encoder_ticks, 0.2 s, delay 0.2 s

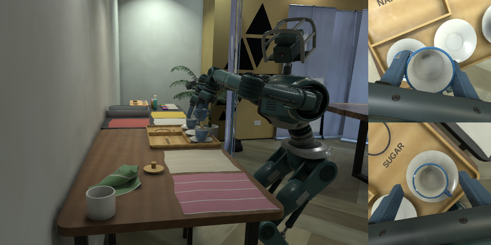R joints 94 53 -84 119 -103 101 -81, 446 -242 897, 28 -20 -94, -58 -82 0, 88. L joints 101 17 -85 100 -92 83 -130, 451 -33 939, 27 -19 -94, -57 -82 0, 61. Torso joints 263. Base. Camera 776 1296 1185, -18 -96 -21, -98 18 2
3120,2653,1090,3404,872,3193,1122,88,3203,2242,1080,3191,996,2997,571,61,263,0,0,2048

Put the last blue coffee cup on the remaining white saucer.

3141,2659,1112,3358,904,3196,1028,55,3202,2237,1079,3188,994,2996,573,51,263,0,0,2048
